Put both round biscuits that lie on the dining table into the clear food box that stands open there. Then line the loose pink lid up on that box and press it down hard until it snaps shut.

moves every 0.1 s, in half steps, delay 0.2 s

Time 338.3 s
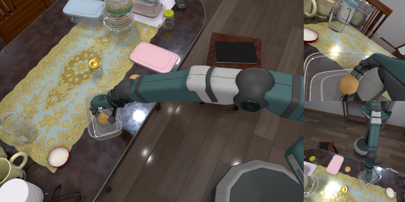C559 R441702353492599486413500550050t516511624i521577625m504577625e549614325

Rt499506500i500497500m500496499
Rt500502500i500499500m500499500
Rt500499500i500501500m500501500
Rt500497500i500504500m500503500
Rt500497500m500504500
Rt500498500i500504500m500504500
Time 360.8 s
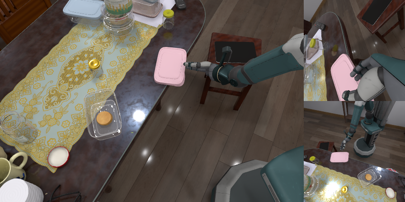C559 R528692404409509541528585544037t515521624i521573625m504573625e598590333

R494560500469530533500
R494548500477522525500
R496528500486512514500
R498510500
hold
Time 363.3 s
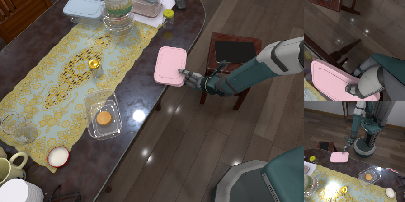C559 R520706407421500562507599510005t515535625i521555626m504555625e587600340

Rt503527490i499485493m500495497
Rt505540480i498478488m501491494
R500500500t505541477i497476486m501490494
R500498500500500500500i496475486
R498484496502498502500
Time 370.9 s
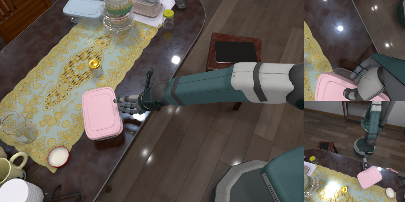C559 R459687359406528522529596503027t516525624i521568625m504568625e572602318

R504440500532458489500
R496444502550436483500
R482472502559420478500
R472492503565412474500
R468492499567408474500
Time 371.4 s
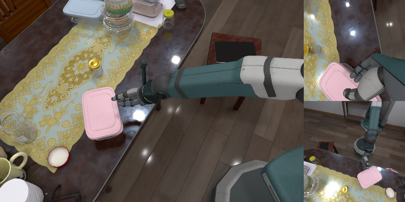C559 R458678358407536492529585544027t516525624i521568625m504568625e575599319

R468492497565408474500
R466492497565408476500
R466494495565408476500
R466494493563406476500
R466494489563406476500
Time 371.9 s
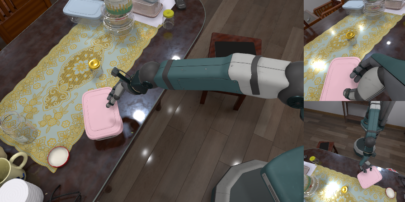C559 R451678356442570458484540590027t516525624i521568625m504568625e569607322

R466494487563406476500
R466494485561408478500
R468496485559412480500
R474502485552420483500
R480508487544434485500
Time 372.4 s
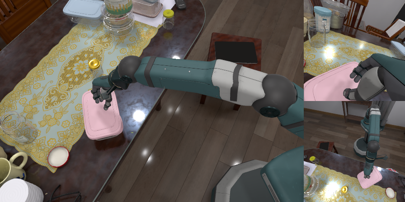C559 R444677354489597478421505561027t516525624i521568625m504568625e559621323

R486524490530456491500
R492536494516476496500
R498532498
R500522500502498500500
R502514500
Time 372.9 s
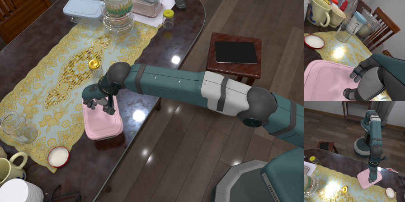C559 R441684353501600499405501530027t516525624i521568625m504568625e555630322

R500514500
R500516500
R500518500
R500524500t500503499
R500528500t500508499i500496500m500498500
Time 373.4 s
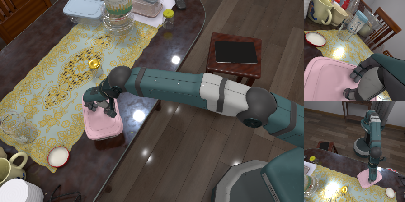C559 R442686353500600500405500530027t515526624i521568625m504568625e555630322

R500528500t501513497i500493499m500496499
Rt501516496i500490498m500496499
Rt501513497i500491498
Rt500501500i500499500m500501500
Rt500494502i500504502m500503502
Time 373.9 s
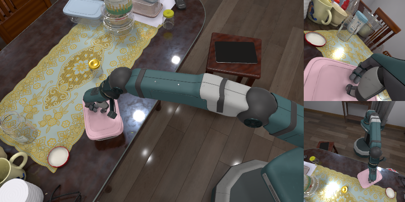C559 R441687353499600500405499530005t516540621i521559622m504562623e555630322

R504518502t499493502i500505502m500504502
R504492502t499487503i500510503m500508502
R504462500500500498500t499478503i500519503m500516502
R514430498502500506500t499476502i500521501m500519501
R534412491504500514500t500482501i500515500
R554426485507500524500m500507500
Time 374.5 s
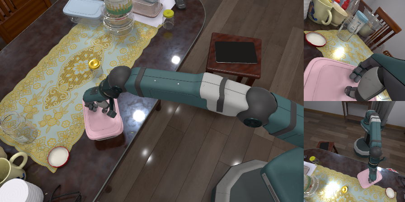C559 R441682353499600500405500530035t515523624i521573625m504574625e557625321

R565450480509500530500
R571462478511500532500
R571466480511500532500
R564472482509500528500
R558474482507500524500
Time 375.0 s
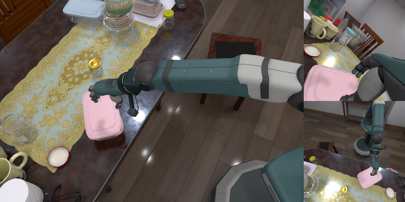C559 R455666349476597507408474529059t515509624i521584625m504584625e579595315

R550478485507500520500
R542482487506500518500
R528490491504500512500
hold
hold
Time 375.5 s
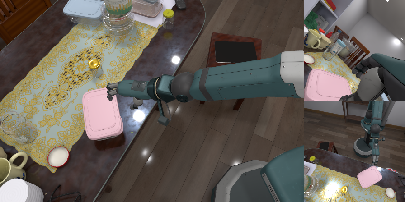C559 R468660345456589514415454527060t515509624i521584625m504584625e592586311

hold
hold
hold
hold
hold
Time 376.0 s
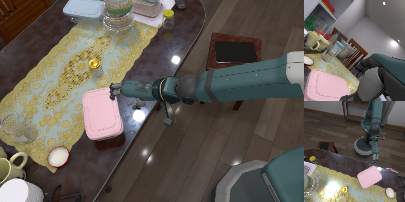C559 R468660345456589514416453526060t515509624i521584625m504584625e592586311

hold
hold
hold
hold
hold
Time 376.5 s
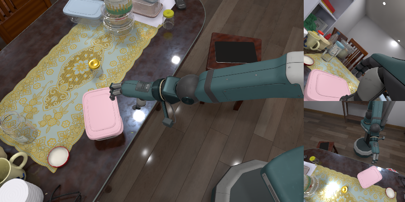C559 R468660345456589514415454526060t515509624i521584625m504584625e592586311

done
